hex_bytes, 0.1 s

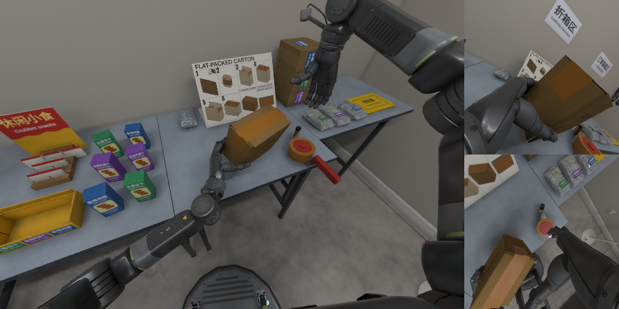R 205 273 473, -54 74 -39, 61 67 43, 96, tips 15 -36 106, 21 130 107, 4 130 108, -12 130 104, -31 125 84. L 19 439 398, 74 15 65, 59 30 -75, 96, tips 15 13 122, 21 -107 123, 4 -102 125, -12 -101 122, -27 -99 105. Base. Head -6 46. Camera 1373, 0 75 66, 100 0 0

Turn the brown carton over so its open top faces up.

8008008008008008000008008008008008008008008008008008008008008008008487DE80280F80A922180800800800800800800800800800800800800800800800800800800800800
